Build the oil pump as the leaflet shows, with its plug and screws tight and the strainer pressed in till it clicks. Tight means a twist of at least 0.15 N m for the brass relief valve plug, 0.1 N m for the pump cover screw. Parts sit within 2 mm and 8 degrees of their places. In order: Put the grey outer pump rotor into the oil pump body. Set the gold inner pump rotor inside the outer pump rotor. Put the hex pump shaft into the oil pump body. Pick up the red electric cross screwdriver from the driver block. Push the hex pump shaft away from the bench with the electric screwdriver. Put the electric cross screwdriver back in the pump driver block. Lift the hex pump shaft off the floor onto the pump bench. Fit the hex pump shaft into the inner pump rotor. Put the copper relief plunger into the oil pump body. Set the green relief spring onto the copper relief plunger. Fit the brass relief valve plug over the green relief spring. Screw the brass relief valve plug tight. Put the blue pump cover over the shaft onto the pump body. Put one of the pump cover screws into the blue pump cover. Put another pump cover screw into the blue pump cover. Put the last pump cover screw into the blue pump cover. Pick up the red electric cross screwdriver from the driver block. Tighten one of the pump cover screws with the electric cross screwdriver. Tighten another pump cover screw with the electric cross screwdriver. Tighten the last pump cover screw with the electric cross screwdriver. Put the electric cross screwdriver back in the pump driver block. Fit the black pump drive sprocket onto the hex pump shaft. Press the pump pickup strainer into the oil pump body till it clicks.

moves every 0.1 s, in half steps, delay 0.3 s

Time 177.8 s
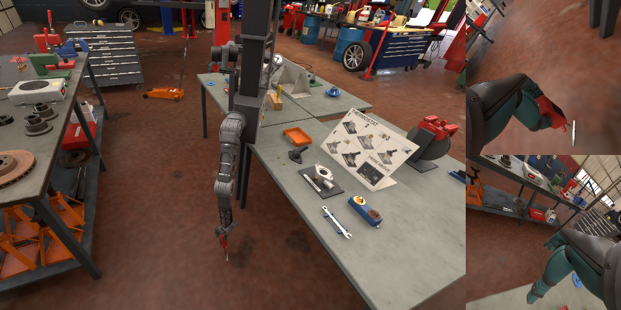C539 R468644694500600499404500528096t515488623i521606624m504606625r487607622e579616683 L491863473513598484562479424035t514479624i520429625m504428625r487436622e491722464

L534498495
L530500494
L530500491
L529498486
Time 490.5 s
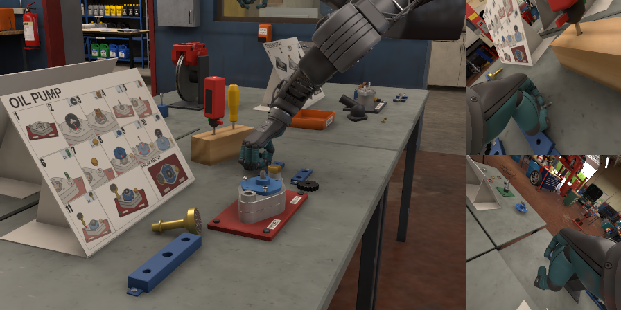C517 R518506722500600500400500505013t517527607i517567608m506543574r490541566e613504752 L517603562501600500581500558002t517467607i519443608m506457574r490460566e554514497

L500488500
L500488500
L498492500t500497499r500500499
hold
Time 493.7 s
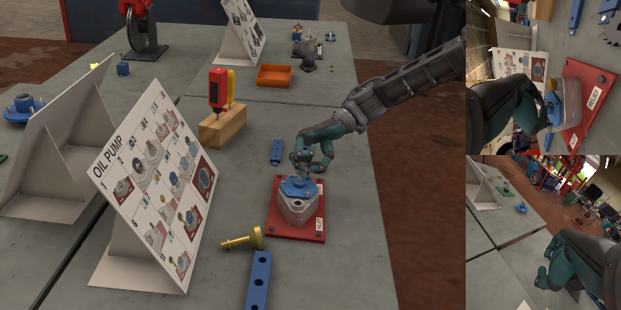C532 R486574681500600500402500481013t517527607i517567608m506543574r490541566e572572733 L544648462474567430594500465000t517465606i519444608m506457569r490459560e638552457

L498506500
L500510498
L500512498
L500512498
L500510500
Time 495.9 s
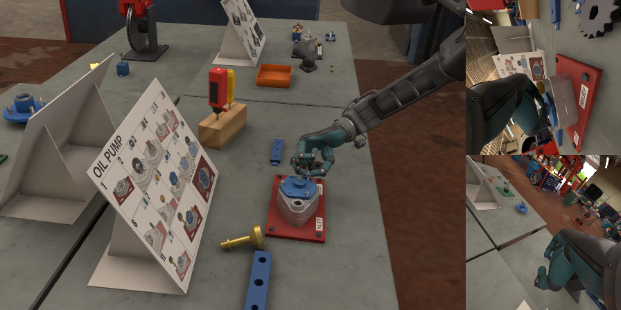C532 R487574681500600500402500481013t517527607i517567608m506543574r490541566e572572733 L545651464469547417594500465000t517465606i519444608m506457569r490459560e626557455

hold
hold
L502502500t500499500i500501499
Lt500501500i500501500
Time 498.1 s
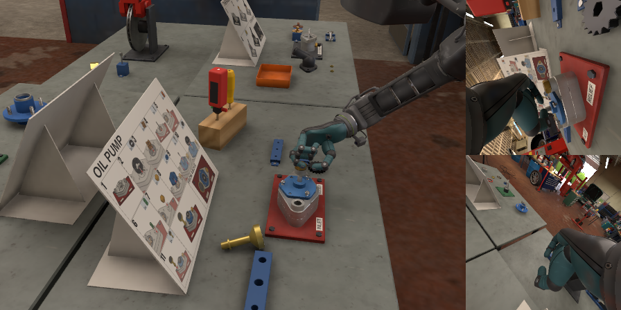C532 R486574681500600500402500481013t517527607i517567608m506543574r490541566e572572733 L546647465468541414594500465005t518468606i518438608m506458571r490460564e626557455

Lt499535516i501464513m498457549r498472551
Lt498535508i504470504m498442539r498444550
Lt498524500i505484499m500452517r499443529
Li503492498m500474502r499460506
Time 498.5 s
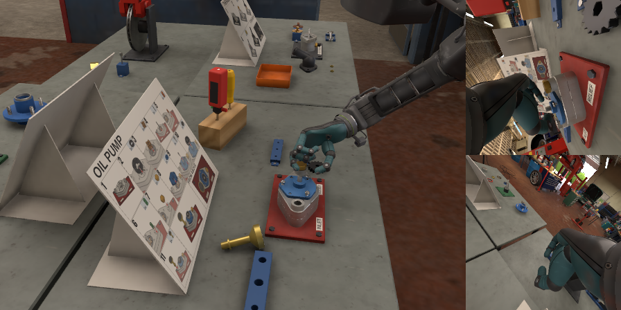C532 R487574681500600500402500481013t517527607i517567608m506543574r490541566e572572733 L546647465468541414594500465030t518482620i516420624m505453597r489462582e626557455

Lt499504499i501496499m500490499r500481498
Lr500490498
Lm500498500
hold
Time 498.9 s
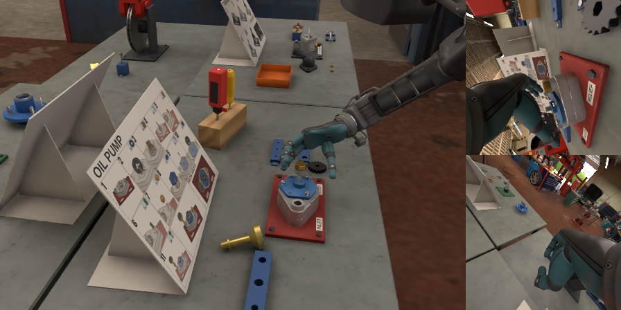C532 R487574681500600500402500481013t517527607i517567608m506543574r490541566e572572733 L546647465468541414594500465096t516511623i521395624m504397625r488400623e626557455

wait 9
L498480500
L493458502502500499500
L472442514511500497500
L449438524520502493500t500489501i500508501m500506500r500506500
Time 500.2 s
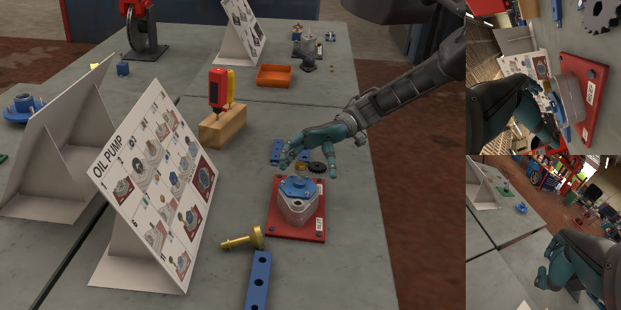C532 R487574681500600500402500481013t517527607i517567608m506543574r490541566e572572733 L546647465468541414594500465096t515512623i521394624m504393625r488393621e626557455

L426436533527504490500t500483501i500517501m500512500r500512500
L418436537530504489500t500484501m500512500r500512500
L416436541532504487500t500488500i500513500m500512500r500512500
L417436545532504487500i500506500m500512500r500511500
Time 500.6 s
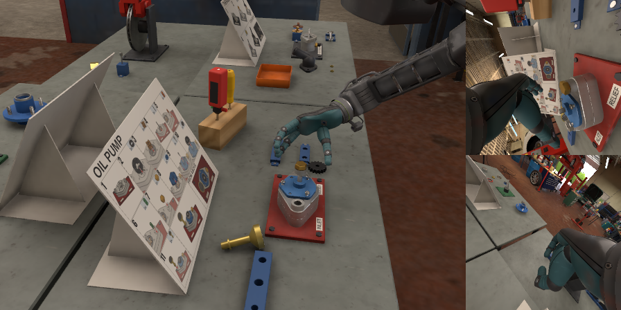C532 R487574681500600500402500481013t517527607i517567608m506543574r490541566e572572733 L540637467469547417594500465096t515510623i521396624m504395625r488394622e633554456

L421440550532502487500t500495500m500501500
L426446558532502487500t500494500i500504500m500499500
L430452567534502488500t500500501i500501500m500503500
L434458574534504488500t500501500
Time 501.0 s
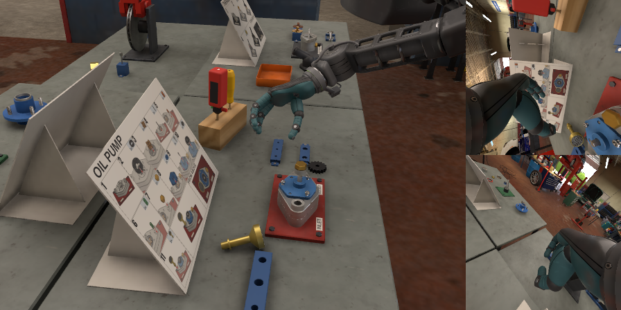C532 R486574681500600500402500481013t517527607i517567608m506543574r490541566e572572733 L524625476472566430593499462064t515492624i521414625m504411625r488411622e629553455

L440462582532504487500
L448466586533504485500
L452470591533502485500
L458474595533502485500
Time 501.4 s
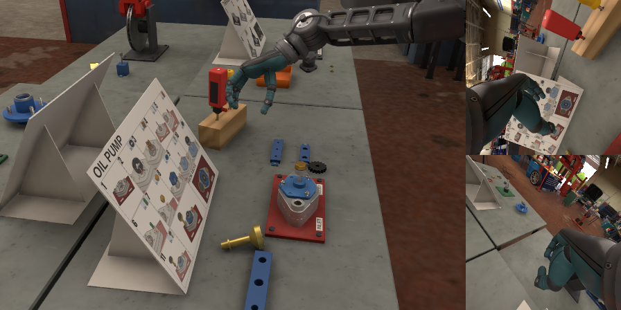C532 R486574681500600500402500481013t517527607i517567608m506543574r490541566e572572733 L510616489477582447592500461059t515490625i521416625m504414625r488414621e615553454

L463476598530502487500
L465478598530504487500
L465480598533504485500
L465480597533504485500
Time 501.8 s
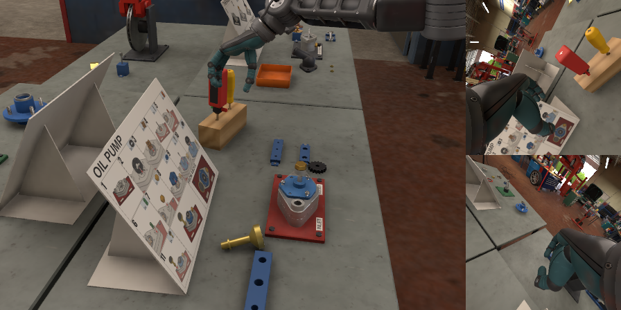C532 R487574681500600500402500481013t517527607i517567608m506543574r490541566e572572733 L501611506484592465591500459060t515490624i521416625m504416625r488415621e599553456

L469482589528502486500
L473486576523502489500
L483500549516500494500
L492512523509500498500
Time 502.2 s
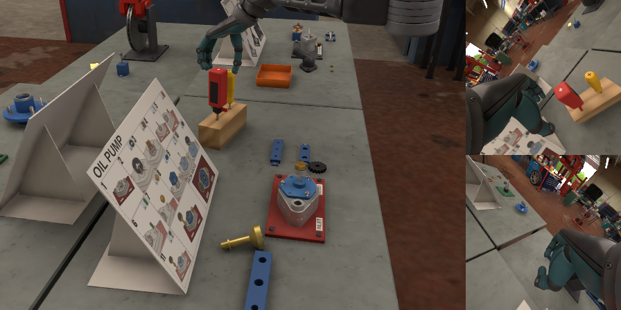C532 R486574681500600500402500481013t517527607i517567608m506543574r490541566e572572733 L494606529495599488590499456060t515491624i521416625m504416625r488415621e584553461

L499514506
hold
hold
hold
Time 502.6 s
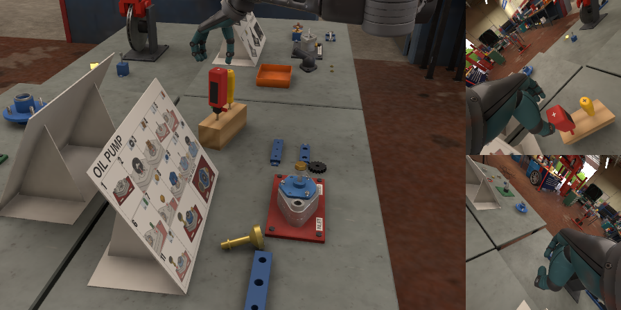C532 R486574681500600500402500481013t517527607i517567608m506543574r490541566e572572733 L490605541500600500590500456060t515491624i521416625m504416625r488415621e576554464

hold
L506512501500506500500
L512528503500510500500
L512546503498510500500
L506556501
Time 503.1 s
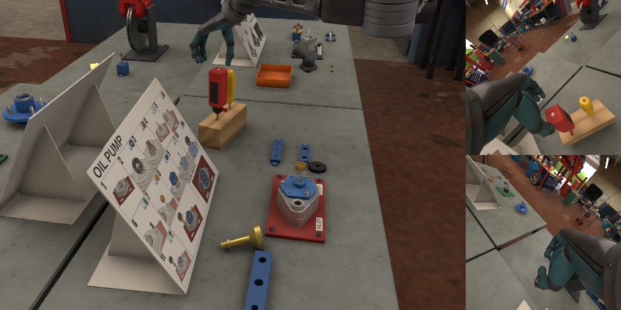C532 R487574681500600500402500481013t517527607i517567608m506543574r490541566e572572733 L490606541500600500590500456060t515491624i521416625m504416625r488415621e576555465

L501566502500502500500
L500570502
L502566500
L500556500e497514503
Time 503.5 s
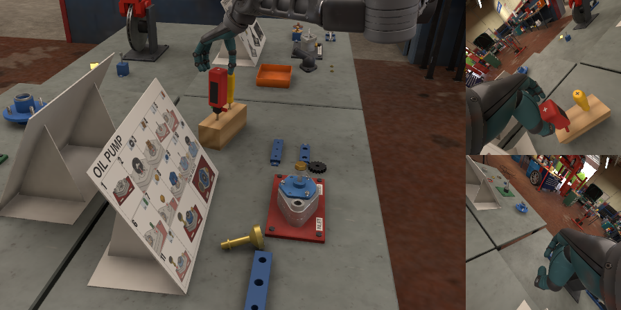C532 R487574681500600500402500481013t517527607i517567608m506543574r490541566e572572733 L492614541500600499587500451060t515491624i521416625m504416625r488415621e577558464

L500544498
L500530500
L500516500
hold
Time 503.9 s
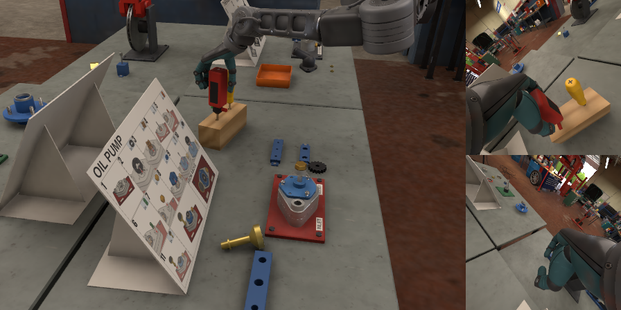C532 R487574681500600500402500481013t517527607i517567608m506543574r490541566e572572733 L492627541500600500587500451060t515491624i521416625m504416625r488415621e576562465

hold
Lt500495500i500506500m500505500r500505500
hold
Lt500495500m500505500r500505500
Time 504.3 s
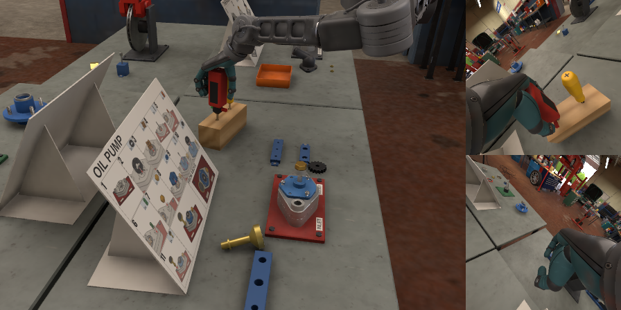C532 R486574681500600500402500481013t517527607i517567608m506543574r490541566e572572733 L492631541500600500587500451060t515491624i521416625m504416625r488415621e576563466

Lt500496500i500505500m500505500r500505500
Lt500496500i500505500m500505500r500505500
Lt500496500m500505500r500505500
Lt500501500i500499500m500505500r500505500
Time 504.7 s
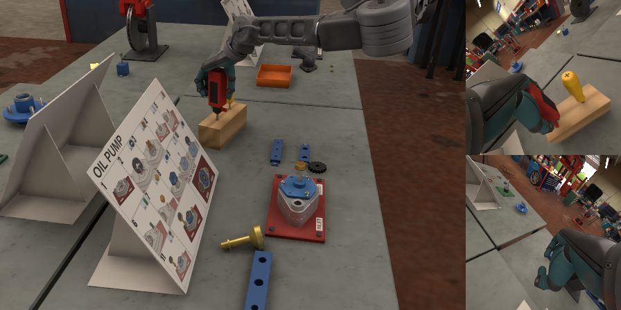C532 R486574681500600500402500481013t517527607i517567608m506543574r490541566e572572733 L492631541500600500587500451050t515486624i521421625m504420625r488419621e576563466

Lt501487498i500507499m500504499r500505500
Lt502472493i499516496m500507497
Lt503461487i499523494m500511496
Lt503467488m500512496
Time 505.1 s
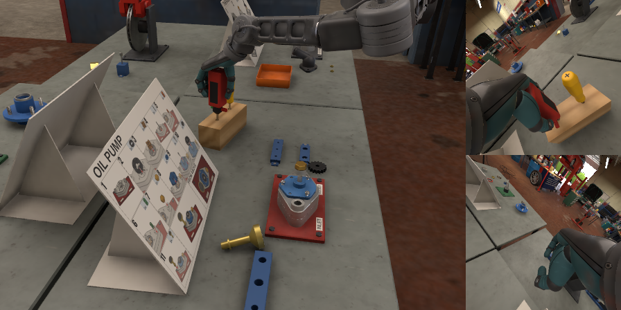C532 R486574681500600500402500481013t517527607i517567608m506543574r490541566e572572733 L492631541500600500587500451043t515483624i521424625m504425626r488426622e576563466

Lt503465487i500525493m501515496r500504500
L500500500i500526493m501516496
hold
Lr500506498
hold
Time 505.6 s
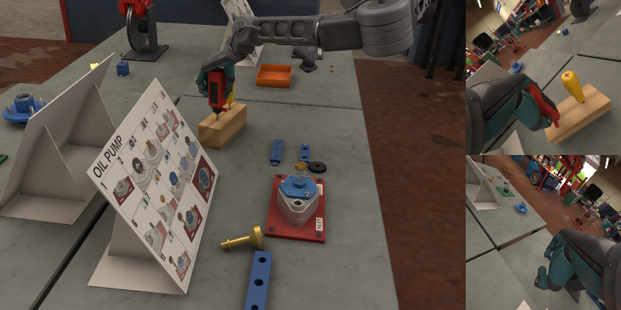C532 R486574681500600500402500481013t517527607i517567608m506543574r490541566e572572733 L492631541500600500587500451036t515476624i520426625m503425625r488429622e576563466

L502494500
L500480500t504464486r500502500
L500462500
L498444500
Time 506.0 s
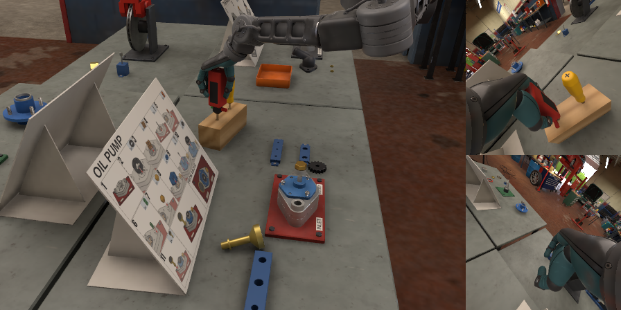C532 R486574681500600500402500481013t517527607i517567608m506543574r490541566e572572733 L492631541500600500587500451036t515477624i521427625m504426625r488434621e576563466

L500434500r501500500
L500426500
L500422498
L500416498
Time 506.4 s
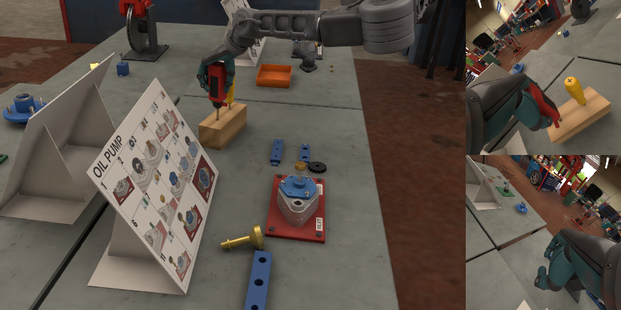C532 R487574681500600500402500481013t517527607i517567608m506543574r490541566e572572733 L492625541500600500587500451036t515477624i522427625m504426626r487434621e576561465

L509428480e522468485
L527452449
L545478419500498500500
L557494405
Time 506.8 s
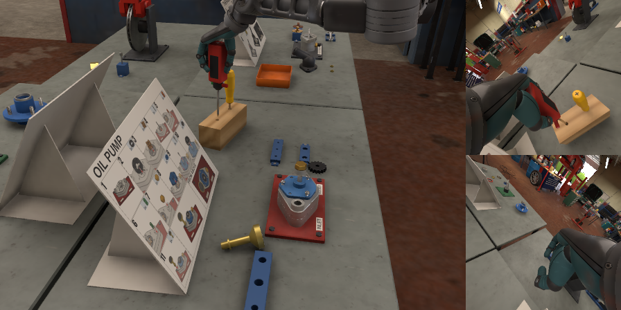C532 R487574681500600500402500481013t517527607i517567608m506543574r490541566e572572733 L492610541500600500587500451036t516477624i522427625m504426626r488434621e577557464

L558498401500498500500
L556498401500498500500
L556498401
L558500401500498500500
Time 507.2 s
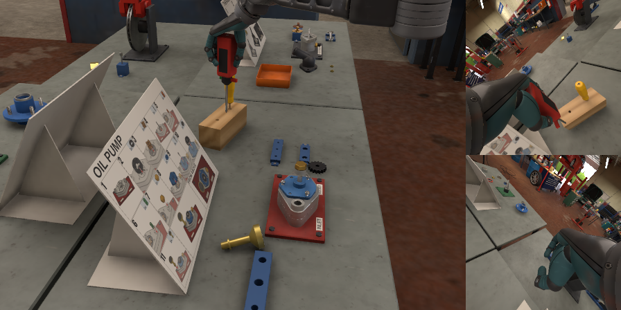C532 R487574681500600500402500481013t517527607i517567608m506543574r490541566e572572733 L500604527500600500587500451036t516477624i522427625m504426626r488434621e591553458

L558498401
L556498401500496498500
L556498399
L556498399500498500500e584492511
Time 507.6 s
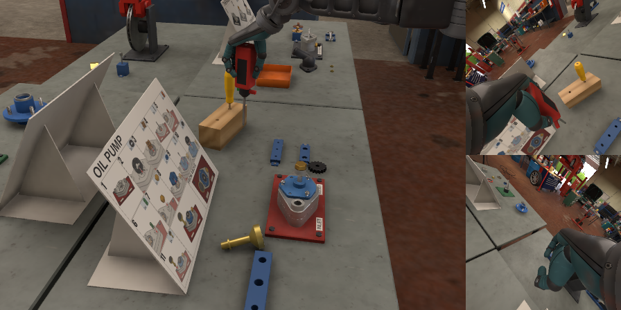C532 R487574681500600500402500481013t517527607i517567608m506543574r490541566e572572733 L511604507499600500588501452036t516477624i522427625m504426626r488434621e613552454

L558498401500498500500e577496513
L558498401e570498518
L556498401500498500500e562498518
L556500399500496500500
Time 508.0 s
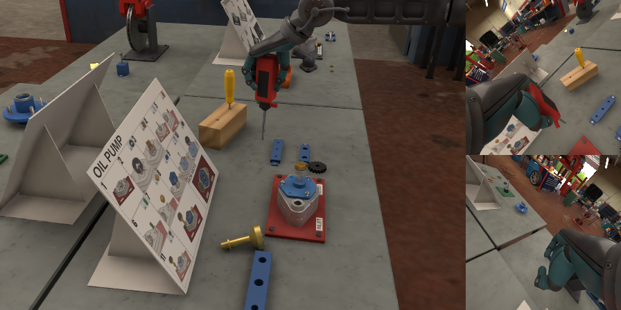C532 R487574681500600500402500481013t517527607i517567608m506543574r490541566e572572733 L523604487499600500589501454036t516477624i522427625m504426626r488434621e631549456

L556500401
L555500404
L547506419500498500500
L533516444
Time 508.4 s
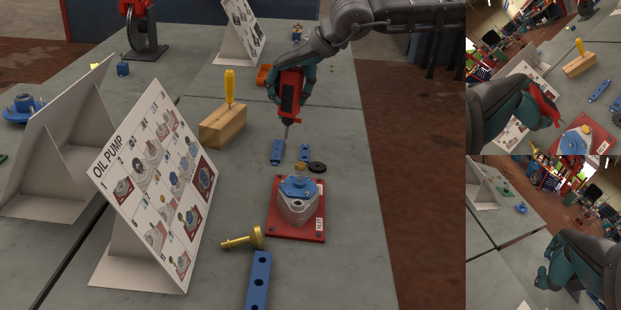C532 R487574681500600500402500481013t517527607i517567608m506543574r490541566e572572733 L533604470499600501589501455036t516477624i522427625m504426626r488434621e645549459

L518524469
L505526489
L501522496t503464486m500516494
L500516500
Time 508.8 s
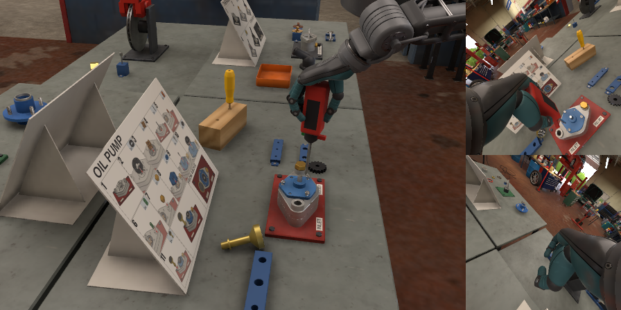C532 R487574681500600500402500481013t517527607i517567608m506543574r490541566e572572733 L543605452499600501590502457036t516477624i522427625m504426626r488434621e651548462

L498510500
hold
L500502500
hold
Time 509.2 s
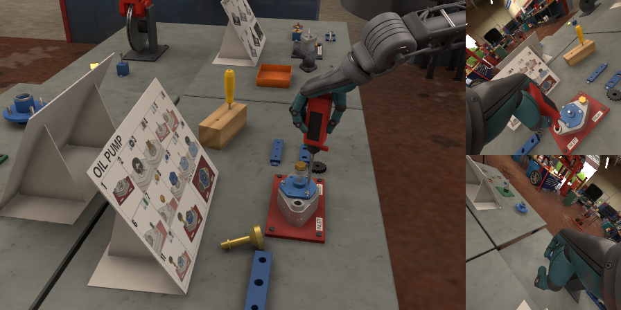C532 R487574681500600500402500481013t517527607i517567608m506543574r490541566e572572733 L545610450499600501590502457036t516477624i522427625m504426626r488434621e650548462

hold
hold
L498504500
L499512498
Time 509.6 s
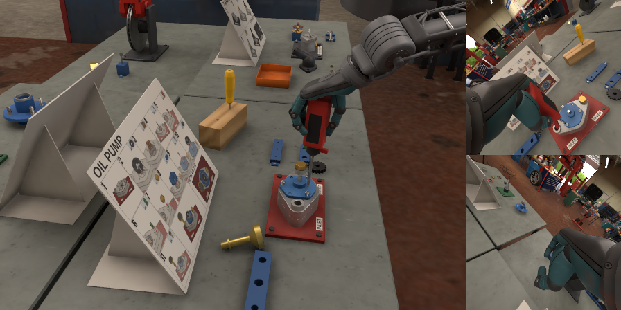C532 R487574681500600500402500481013t517527607i517567608m506543574r490541566e572572733 L545611450499600501590501457036t516477624i522427625m504426625r488434621e650548462

L499516498
L498512500
L498510500
L500510500
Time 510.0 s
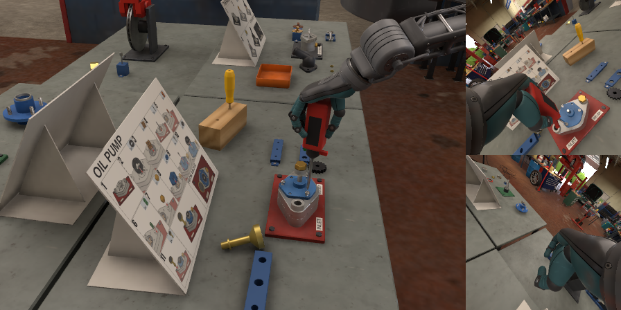C532 R487574681500600500402500481013t517527607i517567608m506543574r490541566e572572733 L544613450499600501590501457036t516477624i522427625m504426625r488434621e650549461

hold
hold
hold
L502506500
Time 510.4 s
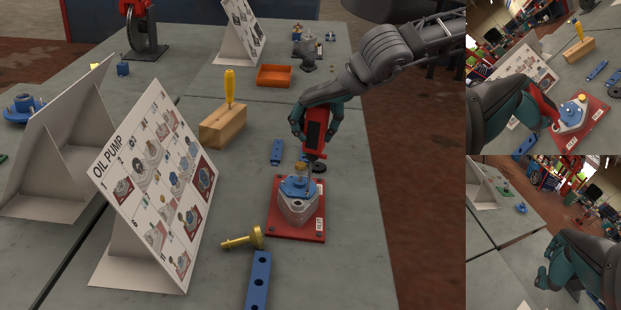C532 R486574681500600500402500481013t517527607i517567608m506543574r490541566e572572733 L544615449499600501590501457035t516477624i522427625m504426625r488434621e649549461

L502508500
hold
L500508500
L501510502
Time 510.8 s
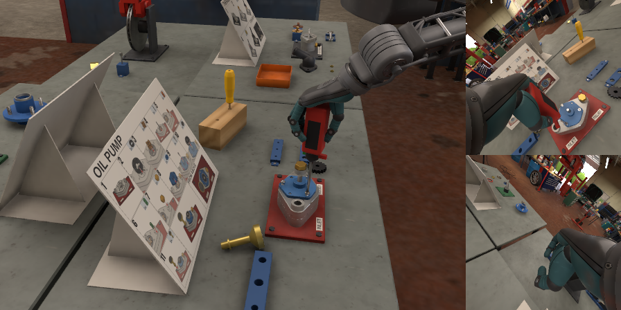C532 R486574681500600500402500481013t517527607i517567608m506543574r490541566e572572733 L544615449499600501590501457035t516477624i522427625m504426625r488434621e649549461

L501510502
hold
L502510500500502500500
hold
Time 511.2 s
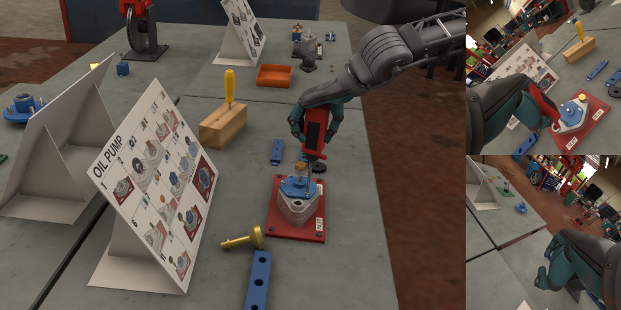C532 R486574681500600500402500481013t517527607i517567608m506543574r490541566e572572733 L544615449499600501590502457035t516477624i522427625m504426625r488434621e649549461

hold
hold
hold
hold
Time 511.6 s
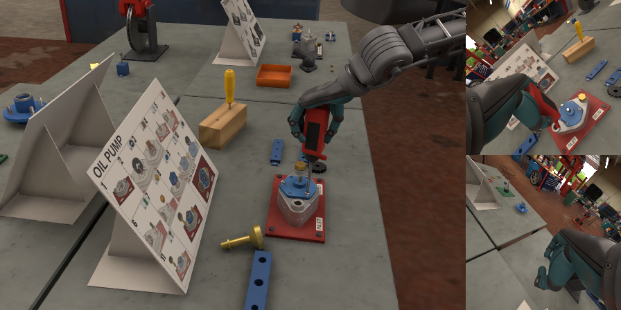C532 R486574681500600500402500481013t517527607i517567608m506543574r490541566e572572733 L544615449499600501590502456035t516477624i522427625m504426625r488434621e649549461

L501510502
hold
hold
L501510502500502500500
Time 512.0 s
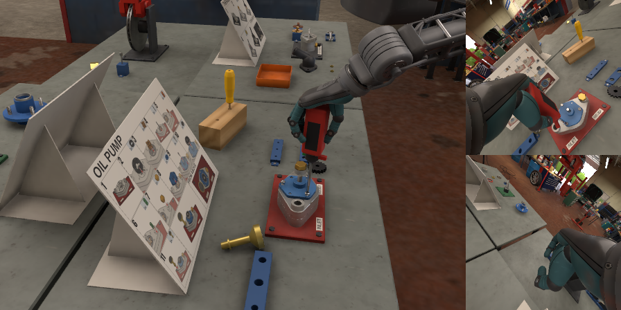C532 R486574681500600500402500481013t517527607i517567608m506543574r490541566e572572733 L544616449499600501590502456035t516477624i522427625m504426625r488434621e649549461

hold
Lt502464486i498526492r500500501
hold
Lr500498501
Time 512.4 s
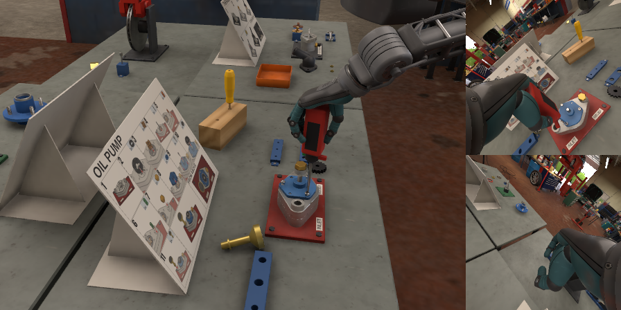C532 R486574681500600500402500481013t517527607i517567608m506543574r490541566e572572733 L544616449499600501590502456035t516477624i522427625m504426625r488434621e649549461

Lr500495501
L501510502
hold
L501510502500502500500t502464486r501500500
